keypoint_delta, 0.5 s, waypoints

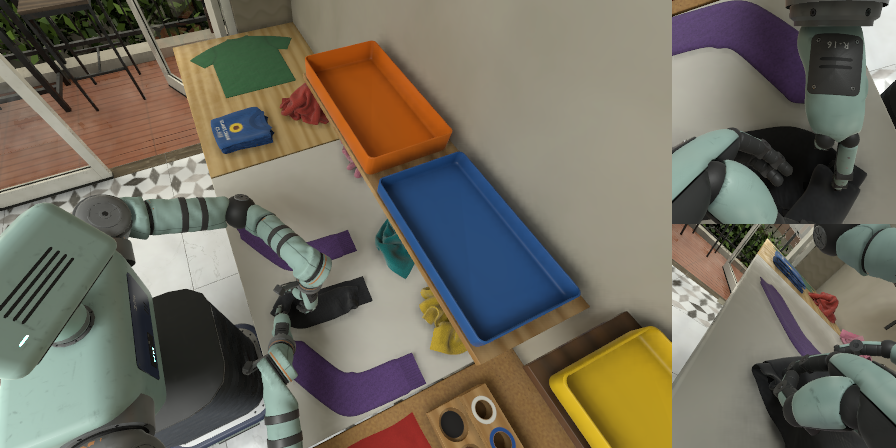R -135 901 197, -1 98 18, -2 -18 98, 0, tips 28 65 79, 24 91 102, 5 34 54. L -106 855 261, -60 75 27, -55 -63 54, 44, tips 12 -11 104, 18 -68 105, 4 -68 105. Base. Camera 1696, 1 86 51, 100 -1 0

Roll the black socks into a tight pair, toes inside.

R501500500500500500500500500t500500501i500501500m500501500 L470473523530551468566525448t500506500i500494500m500494500 B500500500
